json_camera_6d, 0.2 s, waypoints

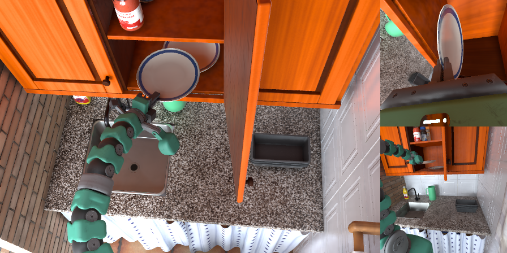R -115 -100 1455, 43 -56 71, 13 -74 -66, 4. Camera 1844, -7 -43 -90
{"arm": {"position": [-0.115, -0.100, 1.455], "rotation": [-0.895, -0.370, 0.247, 0.125, -0.742, -0.658], "gripper": 0.004}}

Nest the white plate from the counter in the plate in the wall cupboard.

{"arm": {"position": [-0.075, -0.183, 1.492], "rotation": [-0.899, -0.355, 0.257, 0.105, -0.744, -0.659], "gripper": 0.000}}
